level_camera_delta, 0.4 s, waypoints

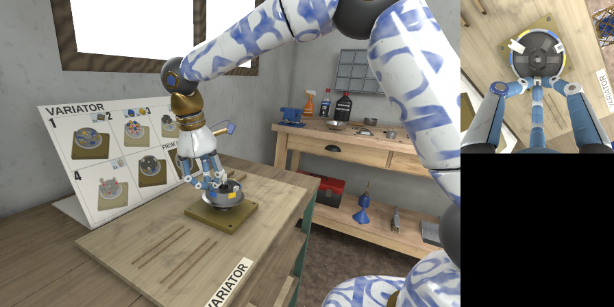R -44 257 515, 21 97 11, 0 11 -99, 7, tips 0 -15 146, 13 8 147, -4 2 142. Base. Camera 356, 1 32 95, 100 -5 0

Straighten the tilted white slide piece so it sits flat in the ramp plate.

R500500500500500500509t500497500i503502500m493504502 B500500500
